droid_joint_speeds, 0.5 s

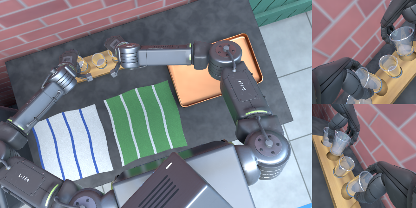R joints 59 12 -87 82 -150 58 -124, 537 70 101, 0 0 -100, 90 43 0, 42, tips 12 13 104, 18 68 105, 3 67 105, -10 61 102, -23 63 92. L joints 65 53 -96 100 35 -45 63, 539 219 105, -1 0 -100, -99 16 0, 42, tips 12 -12 105, 17 -68 105, 3 -66 106, -10 -60 102, -23 -62 92. Torso joints 831. Base. Camera 214 12 1125, 8 -3 -100, -31 -95 0

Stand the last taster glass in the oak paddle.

[0.00, -0.01, 0.00, -0.01, 0.00, 0.00, 0.00, 0.66, 0.000, 0.000, 0.000, 0.000, 0.000, 0.000, 0.000, 0.000, 0.000, 0.000, 0.000, 0.000, 0.000, 0.000, 0.000, -0.01, -0.01, 0.00, -0.01, 0.00, 0.00, 0.00, 0.66, 0.000, 0.000, 0.000, 0.000, 0.000, 0.000, 0.000, 0.000, 0.000, 0.000, 0.000, 0.000, 0.000, 0.000, 0.000, 0.000, 0.000, 0.000, 0.000]
